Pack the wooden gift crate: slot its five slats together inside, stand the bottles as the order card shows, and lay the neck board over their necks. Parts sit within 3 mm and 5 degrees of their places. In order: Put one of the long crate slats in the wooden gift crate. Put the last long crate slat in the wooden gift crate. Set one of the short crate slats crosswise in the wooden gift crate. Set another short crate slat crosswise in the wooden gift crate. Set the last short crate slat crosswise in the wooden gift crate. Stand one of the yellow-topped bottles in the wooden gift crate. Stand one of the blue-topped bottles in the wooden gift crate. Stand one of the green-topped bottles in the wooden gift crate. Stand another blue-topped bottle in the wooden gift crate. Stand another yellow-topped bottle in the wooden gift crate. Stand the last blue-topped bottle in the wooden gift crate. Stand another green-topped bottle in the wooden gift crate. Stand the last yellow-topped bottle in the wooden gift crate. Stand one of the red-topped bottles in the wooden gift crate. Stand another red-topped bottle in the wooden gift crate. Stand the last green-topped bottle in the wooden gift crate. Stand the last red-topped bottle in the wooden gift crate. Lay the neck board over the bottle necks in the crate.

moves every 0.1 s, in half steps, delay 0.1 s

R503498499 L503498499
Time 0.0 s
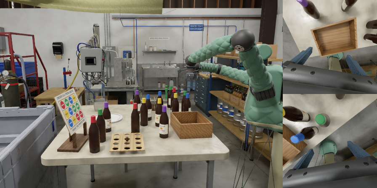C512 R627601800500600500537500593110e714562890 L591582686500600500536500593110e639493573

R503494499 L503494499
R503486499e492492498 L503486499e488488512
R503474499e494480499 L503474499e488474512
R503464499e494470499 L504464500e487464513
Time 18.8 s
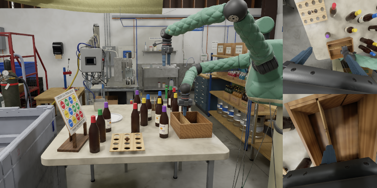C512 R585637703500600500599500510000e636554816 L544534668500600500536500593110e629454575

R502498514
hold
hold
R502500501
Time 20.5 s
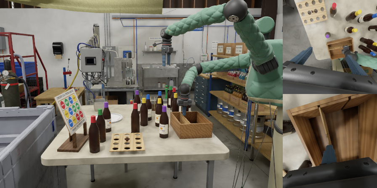C512 R585635706500600500600500510000e637551820 L544535668500600500536500593110e629454575

R519394561
R523400576
R524408588
R524414590
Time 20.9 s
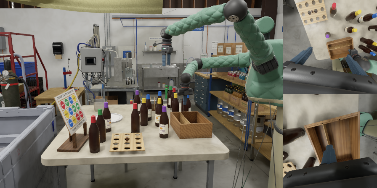C512 R589614720500600500600501510000e644539836 L544534668500600500536500593110e629454575

R525424597
R527436603
R530460611e565474577
R532480616
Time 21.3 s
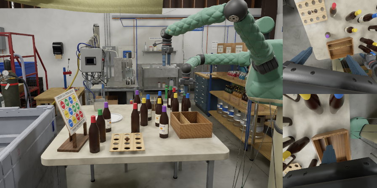C512 R594599742500600500599500510000e658530855 L544534668500600500536500593110e629455575

R533490619
R533496622
R533498623
R533498619e582498559
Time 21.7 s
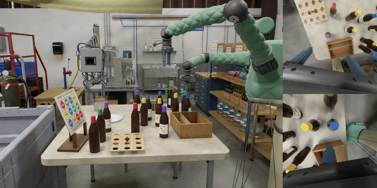C512 R601597768500600500600500510000e678530872 L544534668500600500536500593110e629455574

R532498621e586496556
R531498618e585500549
R532498621e587504545
R532496621e589504542
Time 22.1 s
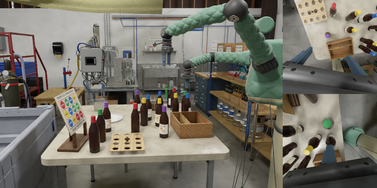C512 R608597798500600500600500510000e700529885 L544534668500600500536500593110e629455574

R533498619e583504535
R533498623e585502531
R532498621e579502526
R532498621e574506521
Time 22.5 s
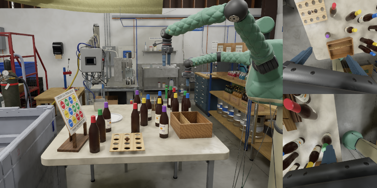C512 R613597821500600500599500510000e721528893 L544534668500600500536500593110e629455574

R532496621e572506518
R531496618e565504512
R529498613502500501500e556502508
R527498598e544500506
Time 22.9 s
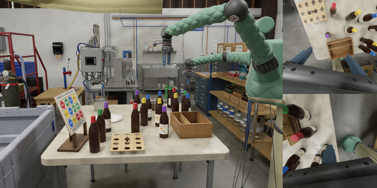C512 R620597851500600500599500510000e739529896 L544534668500600500536500593110e628455574

R520496572
R514498545
R506500519
R503496504
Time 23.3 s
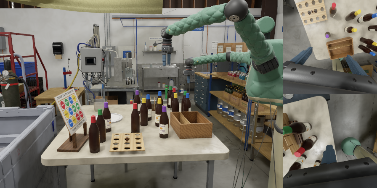C512 R623598862500600500599500510000e745529897 L545534669500600500536500593110e628454575

hold
hold
hold
hold
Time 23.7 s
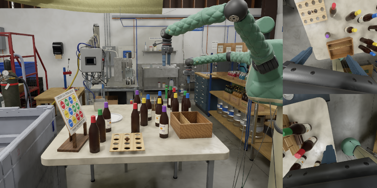C512 R623597862500600500599500510000e745529897 L544534668500600500536500593110e628454574

R502498496
hold
R500496496
hold
hold
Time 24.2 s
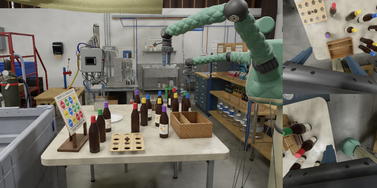C512 R623597862500600500599500510000e745529897 L544534668500600500536500593110e628454575

hold
B501500504
B502499515
B504498530
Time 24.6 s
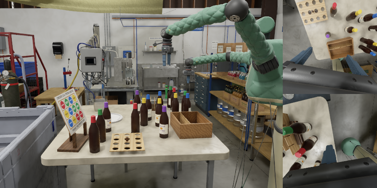C512 R619597860500600500599500512000e740529897 L545534665500600500534500594110e631454572

B506497544
B508496556
B510495565
B511495568
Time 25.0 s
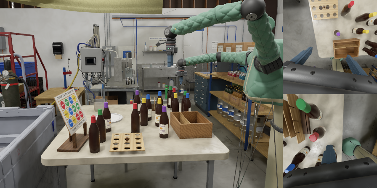C512 R592597838500600500596500528000e705529895 L551534634500600500519500598110e650455557

B510496566
B509496562
B508496554
B506497543
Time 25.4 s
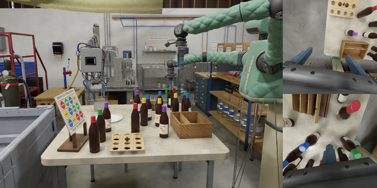C512 R566597810500600500589500545000e667529887 L563535601500600500500500600110e675455544

B504499529
B501500512
hold
hold
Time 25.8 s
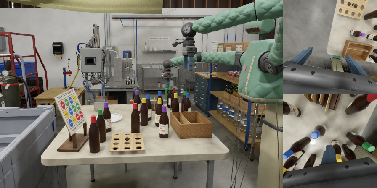C512 R560597800500600500587500550000e657529883 L568534591500600500495500600110e683455541

hold
R502498501
hold
hold
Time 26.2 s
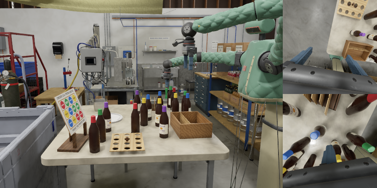C512 R560597801500600500587500550000e657529883 L568534592500600500495500600110e683454541

hold
hold
hold
R500496513500504500524
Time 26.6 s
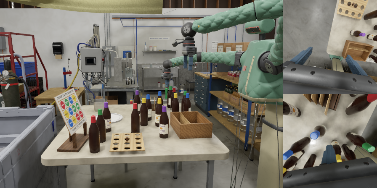C512 R560597801500600500587500550000e657529883 L568534592500600500495500600110e683454541

R495496533500508500500
R489500564500516500500
R482506589500522500500
R479516606500524500500
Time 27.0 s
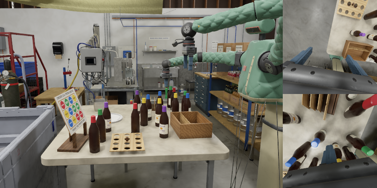C512 R557598813500600500592500540021e662530886 L568534592500600500495500600110e683454541

R478526616500528500500e516508508
R478536612500528500500e509506504
R477544609502528501500e502508501
R478548607502526501500
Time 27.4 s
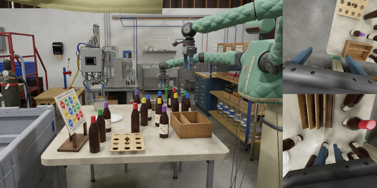C512 R552606839500600500598500520024e667531888 L568534592500600500495500600110e683455541

R478546603501524503500
R479540601502524501500
R482534594502524501500
R489522568502518501500 L504498497
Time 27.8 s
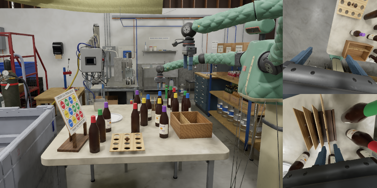C512 R546617863500600500600500500024e668534889 L568534592500600500495500600110e683455541

R493512541502512501500
R496500518
R501496503
hold
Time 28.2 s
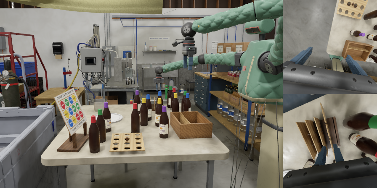C512 R545618867500600500600500496024e668535888 L568534592500600500495500600110e683455541

hold
hold
hold
hold
R501496498
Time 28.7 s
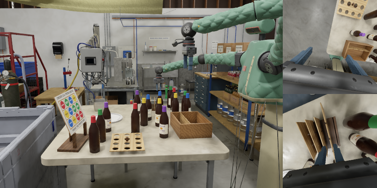C512 R545618867500600500600500496024e668535889 L568534592500600500495500600110e683455541

R502496496
hold
hold
hold
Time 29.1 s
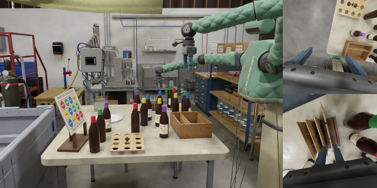C512 R545618867500600500600500496024e668535888 L568534592500600500495500600110e683455541

R503520499
R503546499e473512487
R503570499e466518483
R499582497499500502500e467526481
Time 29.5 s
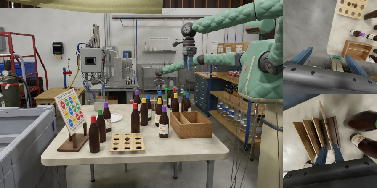C512 R545628867500600500600500496024e666537887 L568534592500600500495500600110e683455541

R502590496e465534480
R503586499e461534479
R504570497
R504552497500500500500
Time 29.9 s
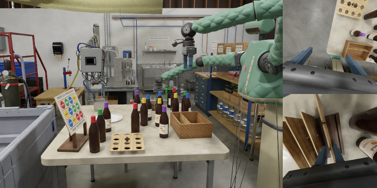C512 R545649867500600500600500496024e662542885 L567534592500600500495500600110e683455541

R504538497
R504528497
R503514499
hold
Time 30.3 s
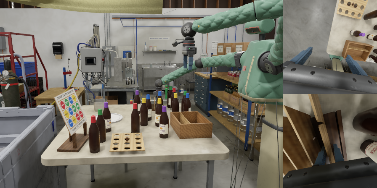C512 R545654867500600500600500496024e660545884 L568534592500600500495500600110e683455541

hold
R504494497500500500476
R504496497
hold
hold
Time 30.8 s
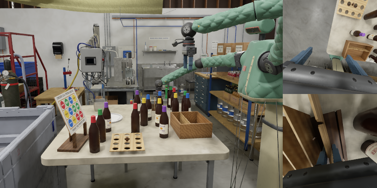C512 R545654867500600500600500496004e660545883 L568534592500600500495500600110e683455541

hold
hold
R501476498
R504452497
R504416496
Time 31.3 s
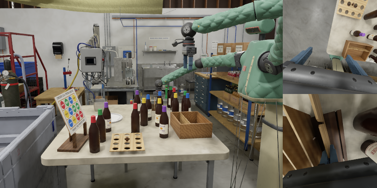C512 R545650867500600500600500496004e661544884 L567534592500600500495500600110e683455541

R506390492
R515378478e515464510
R529380461500498500500e517464511
R540384442
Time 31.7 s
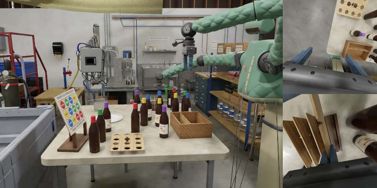C512 R547629864500600500600500496004e669536889 L568534592500600500495500600110e683455541

R549398428
R551406420499498497500
R551408416
R553410410500498500500
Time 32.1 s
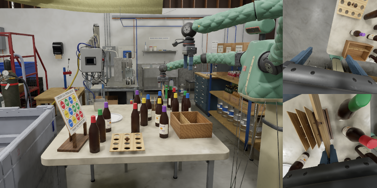C512 R557607849500600500600500498004e676531892 L568534592500600500495500600110e683455541

R556416405500498500500
R559436395498496499500e487486498
R559462386e477490488
R559482382e465494485
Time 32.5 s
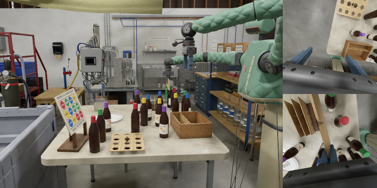C512 R569592828499600500600501500004e678528893 L568534592500600500495500600110e682454541

R557494376501496498500e458498486
R553496379e447500480
R552498376498498499500e441498475
R552498374498498499500
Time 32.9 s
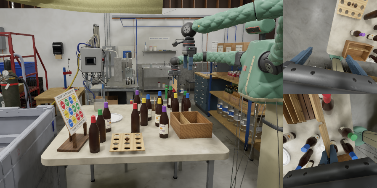C512 R581591802500600501600500502004e670528890 L567534592500600500495500600110e682454541

R548498376498496499500
R545498373
R542498376500498500500e407498449
R538496374500496500500e399496439
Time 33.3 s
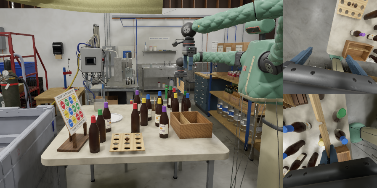C512 R592591771500600500600500504004e654528881 L568534592500600500495500600110e682454541

R535496372e394498430
R535498372498498499500e392504417
R531496375498498499500e394502412
R529500374500496500500e395502401 Le480500508
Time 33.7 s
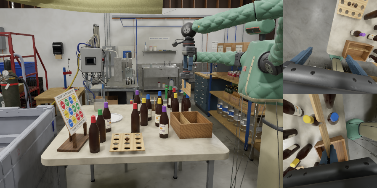C512 R598591747500600500600500506004e632527865 L567534592500600500495500600110e682453541

R526504372e395506392
R522514375e403516385
R518528377497498501500e416524387
R516550387497496501500e426534388
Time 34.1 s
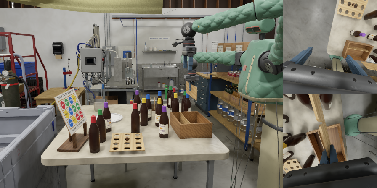C512 R603594718500600501600500507004e611529840 L567535592500600500495500600110e683455541

R515556398
R510546427
R507530454
R504514482500498500500
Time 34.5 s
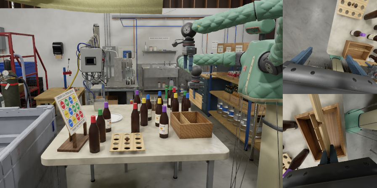C512 R605605698500600500600500509004e601536823 L567535591500600500495500600110e683454541

R503502499500498500500
hold
hold
hold
